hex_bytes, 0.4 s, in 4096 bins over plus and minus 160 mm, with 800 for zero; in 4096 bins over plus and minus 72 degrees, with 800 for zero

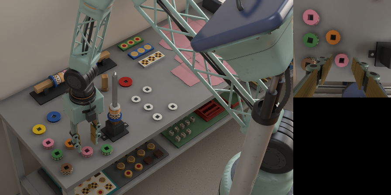R -160 1399 1146, 0 100 0, 82 0 57, 54. Base. Camera 1463, 3 71 70, 100 -4 0

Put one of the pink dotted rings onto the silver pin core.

7DF7E78267FB80D803B13800800800
